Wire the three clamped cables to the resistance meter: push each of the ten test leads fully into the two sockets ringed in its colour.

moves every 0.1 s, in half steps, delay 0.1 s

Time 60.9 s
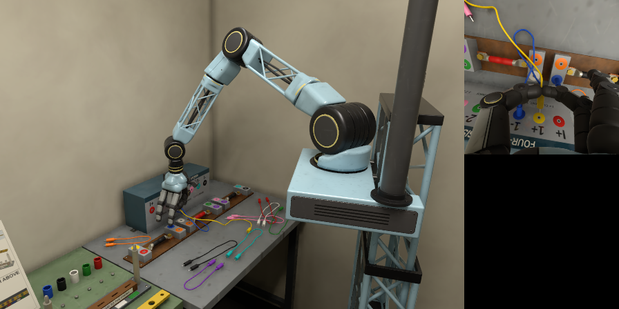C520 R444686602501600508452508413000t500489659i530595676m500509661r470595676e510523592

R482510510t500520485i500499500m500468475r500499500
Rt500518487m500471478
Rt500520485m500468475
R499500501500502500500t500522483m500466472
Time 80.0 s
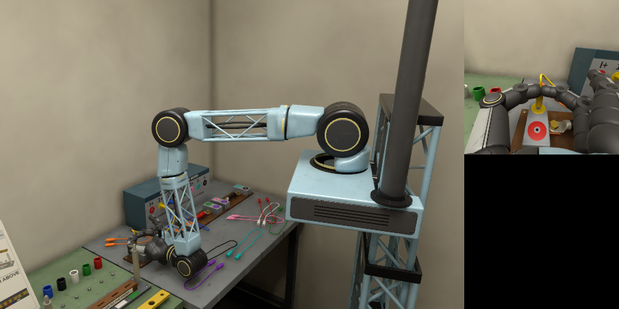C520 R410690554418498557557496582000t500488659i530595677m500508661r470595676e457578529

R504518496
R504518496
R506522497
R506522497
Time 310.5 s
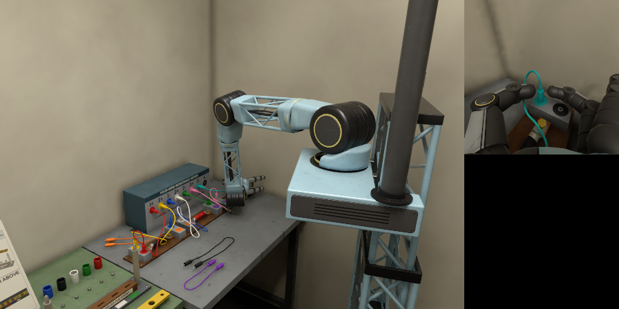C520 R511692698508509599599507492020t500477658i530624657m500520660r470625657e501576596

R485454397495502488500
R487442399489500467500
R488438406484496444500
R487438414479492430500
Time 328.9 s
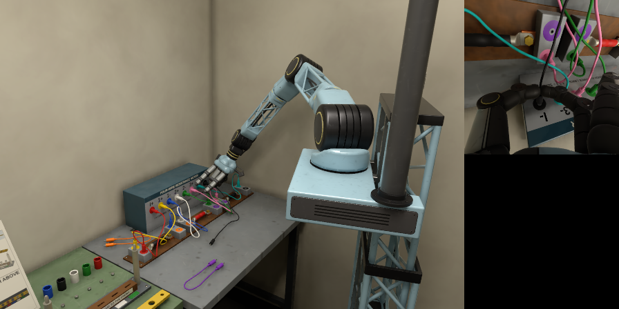C520 R480689672449586497455470416000t500485658i530616665m500507660r470615665e572545620

R489494499m500491495
R489494497t500506497m500490495
Rm500490494
R494496500t500507496m500489494
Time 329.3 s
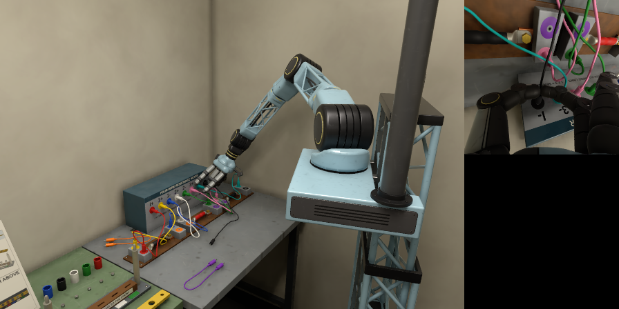C520 R478688671449586497454470416000t500485658i530613667m500507660r470613666e571545620

Rt500508496m500488493
hold
Rt500509495i500504497m500487492r500499501
hold
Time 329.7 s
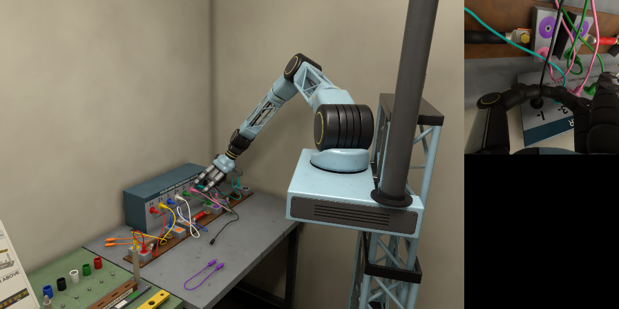C520 R478688671449586497454470416000t500485658i530613667m500507660r470613666e571545620

Rt500510494m500485491r500498502
hold
R494496503i500501499m500484490r500497501
R490496504t500511493m500483489r500499500
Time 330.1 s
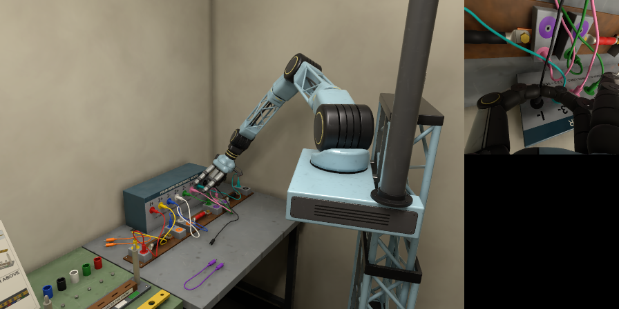C520 R478688671449586497454470416000t500486658i530615665m500507660r470612667e571545620

R485496508r500499500
R482498510t500512493i500502499m500482489r500499501
R480496513e480502499
R475496514t500513492i500502498m500481487r500497502
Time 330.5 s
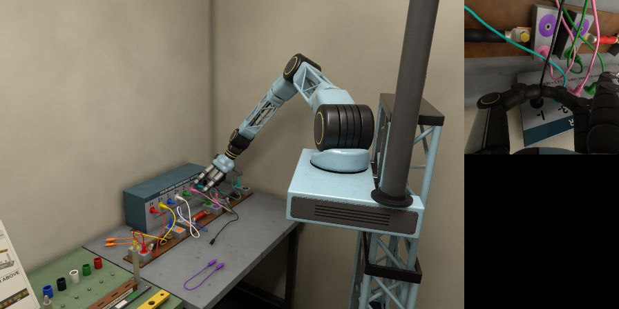C520 R478688671450586496454470416000t500486658i530613667m500507660r470610668e570545620

R475498514
Rt500514492i500498502m500479487r500498501
R477498513i500495504r500498501
Rt500514492m500478486r500498501
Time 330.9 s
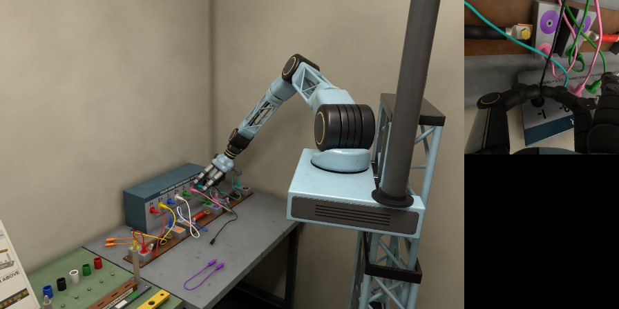C520 R477688672450586496454470416000t500486658i530614665m500507659r470607670e568545620

Rt500515491i500499501m500477485r500498501
hold
Rm500476484r500498501
hold
Rt500516490m500475483r500498501
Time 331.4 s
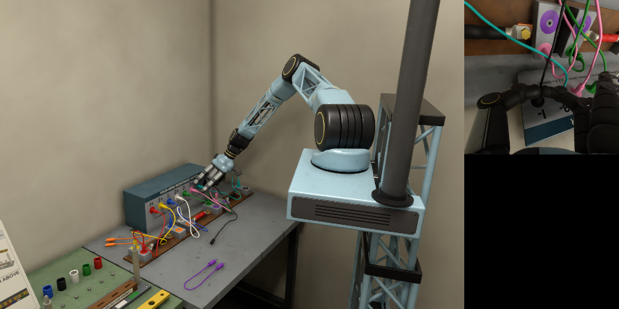C520 R477688672450586497454470416000t500486658i530612668m500507659r470604671e568545620

hold
R480498507t500517489m500474482r500498502
R486498505
R480498507t500518489i500499501m500473481r500497502
R475498512t500518488m500472480
R471498513
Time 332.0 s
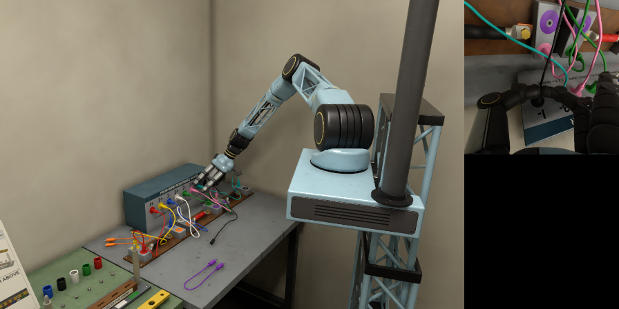C520 R477688672449586497454470416000t500486658i530612668m500507659r470603673e568545620

R468498515t500519488i500499500m500471479r500498501
hold
Rt500520487i500498501m500470478r500498501
Ri500494504m500469477r500498501
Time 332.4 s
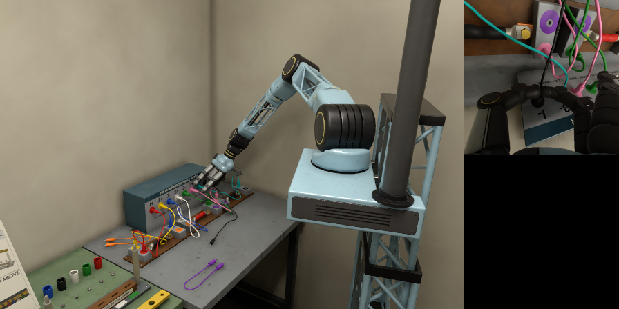C520 R477688672450586496454470416000t500486657i530609669m500507659r470600674e568545620

Rt500520486i500492505m500469476r500498501
hold
Rt500521486i500497501m500468476r500498501
Ri500498501r500498501
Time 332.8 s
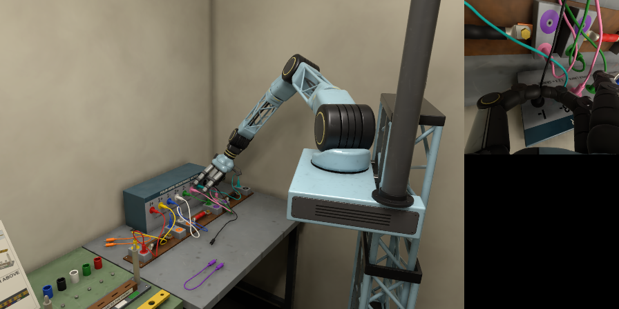C520 R477688672450586496454470416000t500486657i530604673m500507659r470598675e568545620

Ri500498501
R472496514i500496502r500498500
R484496506
R494496497i500498501
R497498497t500514490i500507496m500478484r500508496
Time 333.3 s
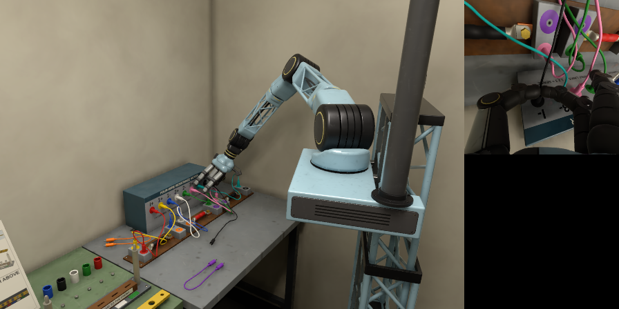C520 R477688672449586497454470416000t500486658i530598675m500507659r470594676e569545620

Rt500502497i500516490m500497495r500520489
R497498500t500493500i500521486m500512500r500524486
Rt500492500i500519486m500515501r500520487
Rt500491501i500513490m500516502r500513490
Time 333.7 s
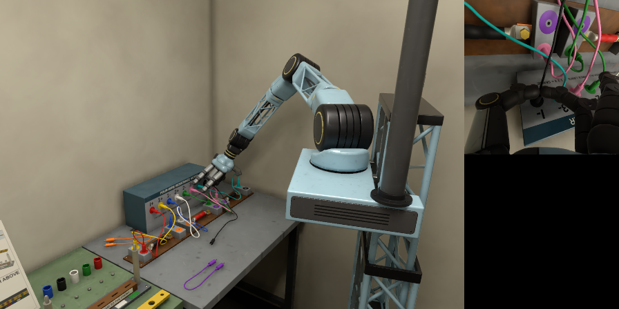C520 R477688672449586497454470416000t500484657i530611667m500508658r470611667e569545620

Rt500495500m500508501
Rt500498500m500502500
Ri500501499m500499500r500502498
Rt500501500
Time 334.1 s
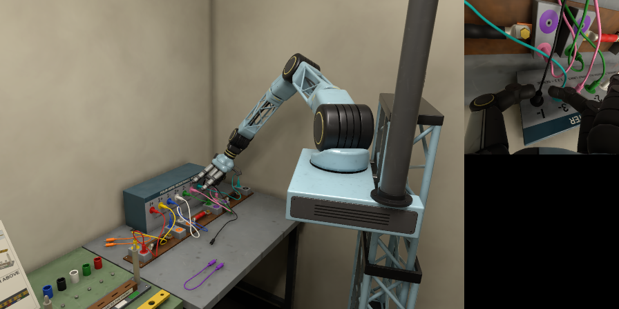C520 R477688672449586497455470416022t500477657i530624657m500522660r470623659e569545620

R499500499m500499500
Rr500503497
R497500497r500503497
R500494497
R508472490
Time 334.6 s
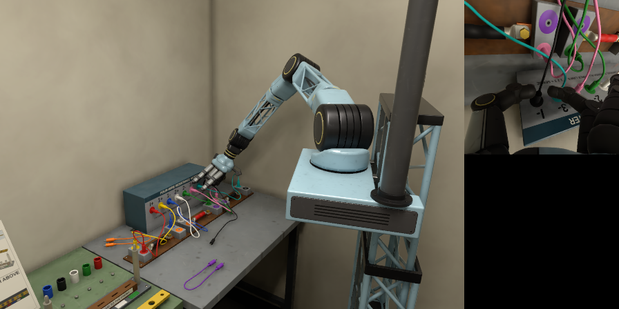C520 R477688671449586497455470416019t500478657i530625657m500520660r470622659e569545620

R515448481497504503500
R518444457481524509500
R515458436462548518500
R509474424448562520500
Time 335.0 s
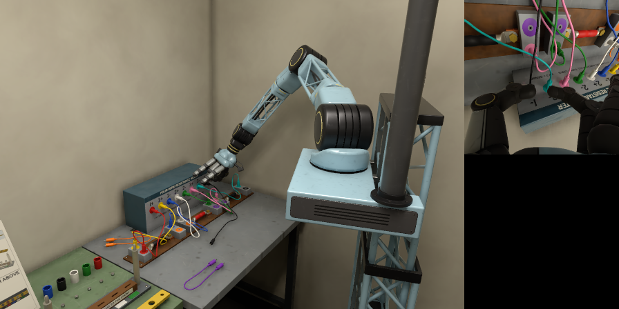C520 R479679667447585496450465421019t500478657i530625657m500520660r470622659e575537618

R508480425443564517500e567498496
R505484428437564511500
R503490432435566505500
R505494437433564501500
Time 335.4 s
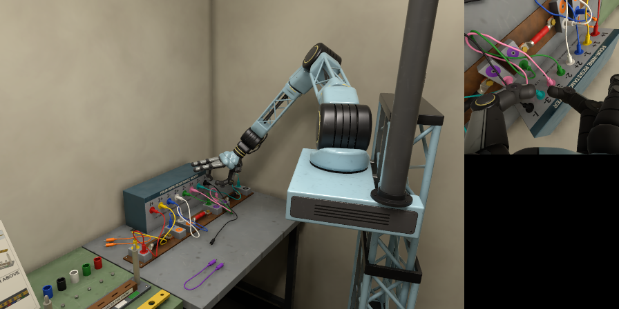C520 R480674650434575492428434480019t500478657i530625657m500520660r470622659e588535617

R504494439434562498500
R503496441432562494500
R503498441432562491500
R501498442434562487500
